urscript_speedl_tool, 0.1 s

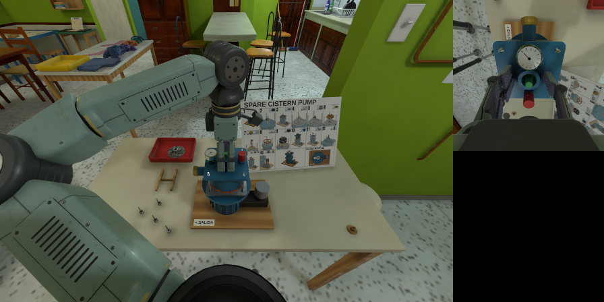R -1 350 350, 0 100 0, 0 0 100, 58. Base. Head 0 43. Camera 594, 0 68 73, 100 0 0

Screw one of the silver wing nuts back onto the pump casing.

speedl(in_tool([0.000, 0.000, -0.101, 0.00, 0.00, 0.00]), a=5)
rq_move(131)
set_base([0.000, 0.000, 0.00])
set_head([0.00, 0.00])
